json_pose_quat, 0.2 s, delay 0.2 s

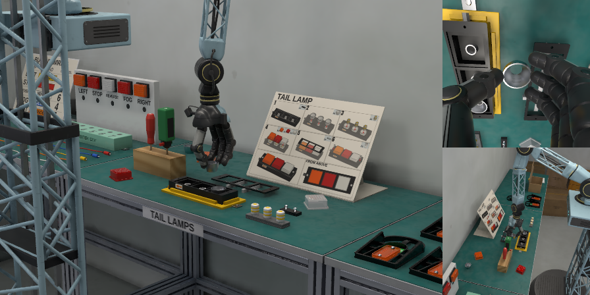R 536 -49 94, 3 0 -100, 100 0 3, 40, tips 0 -31 176, 30 25 177, 0 32 179, -30 25 177. Camera -1049 -1587 669, 71 67 -24, 69 -73 0
{"arm": {"position": [0.536, -0.049, 0.094], "rotation": [0.009, 0.709, 0.706, 0.011], "gripper": 0.040, "thumb": [0.000, -0.031, 0.176], "index": [0.030, 0.025, 0.177], "middle": [0.000, 0.032, 0.179], "ring": [-0.030, 0.025, 0.177]}}

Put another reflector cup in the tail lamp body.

{"arm": {"position": [0.456, -0.088, 0.088], "rotation": [0.006, 0.709, 0.705, 0.008], "gripper": 0.025, "thumb": [0.000, -0.026, 0.175], "index": [0.030, 0.026, 0.178], "middle": [0.000, 0.024, 0.177], "ring": [-0.030, 0.026, 0.178]}}
